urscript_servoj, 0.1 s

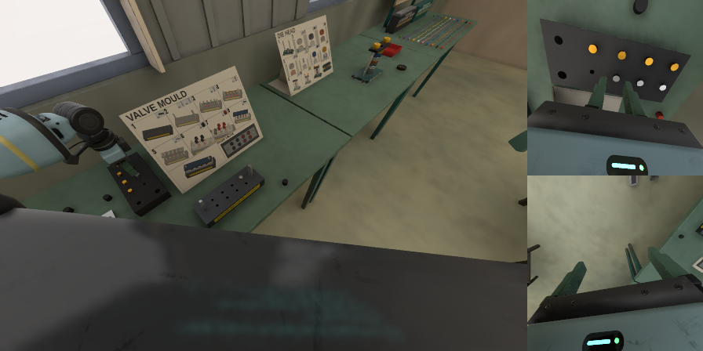R joints 140 75 -92 114 -67 114 -135, 344 -392 402, 0 0 -100, 0 100 0, 110. L joints 74 73 -70 90 81 -81 -24, 439 507 84, -1 0 -100, 64 76 -1, 30. Torso joints 484. Base. Head 6 55. Camera 128 8 575, 56 6 -82, 11 -99 0
servoj([2.4443, 1.3017, -1.5981, 1.9946, -1.1745, 1.9980, -2.3638]) # right
rq_move(0) # right
servoj([1.2995, 1.2723, -1.2240, 1.5655, 1.4202, -1.4115, -0.4222]) # left
rq_move(186) # left
set_torso([0.484])
set_base([0.000, 0.000, 0.0000])
set_head([0.1114, 0.9683])

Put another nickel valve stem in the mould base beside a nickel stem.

servoj([1.2799, 1.2604, -1.2306, 1.5480, 1.4042, -1.3787, -0.4273]) # left
